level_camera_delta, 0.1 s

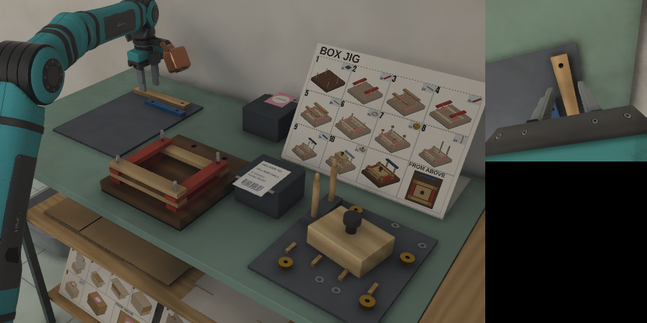R -294 684 1513, 0 100 0, 58 0 81, 45. Base. Camera 730, 0 54 84, 100 1 0

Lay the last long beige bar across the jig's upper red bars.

R500505500 B500500500
